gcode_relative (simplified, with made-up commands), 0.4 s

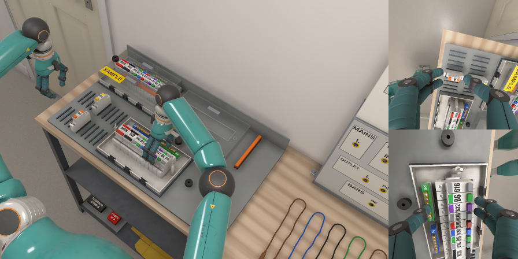R 522 104 80, -20 2 -98, -97 13 20, 81, tips 0 -51 146, 12 48 147, -12 47 147. L 499 489 187, 0 0 -100, 100 3 0, 38, tips 0 28 146, 12 -27 147, -12 -27 147. Base. Camera -45 -279 1126, 54 25 -80, 49 -87 6

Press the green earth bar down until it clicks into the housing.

T1 G91 G1 X0.4 Y-0.3 Z2.2 A0.0 B0.0 C0.0 S80.4
T1 M100 (thumb) 0.0 1.4 -1.1
T2 G91 G1 X0.0 Y0.0 Z0.0 A0.0 B0.0 C0.0 S37.5
